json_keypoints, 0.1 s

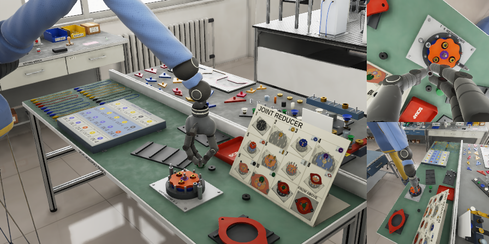R 157 -996 129, 0 2 -100, 12 99 2, 4, tips 0 -13 176, 15 14 178, -15 13 178. Base. Camera -1157 -1422 905, 85 32 -41, 32 -94 -6
{"arm": {"points": [156.9, -999.0, 248.7, 155.7, -1008.1, 128.5, 158.5, -984.3, 129.0], "thumb": [0.0, -13.2, 175.8], "index": [15.2, 13.8, 177.6], "middle": [-15.2, 12.6, 177.5]}, "base": [0.0, 0.0, 0.000]}

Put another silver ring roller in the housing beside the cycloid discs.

{"arm": {"points": [131.3, -1006.2, 231.0, 129.9, -1014.1, 110.8, 132.3, -993.1, 111.3], "thumb": [0.0, -12.1, 175.4], "index": [15.2, 12.3, 176.7], "middle": [-15.2, 11.5, 177.4]}}
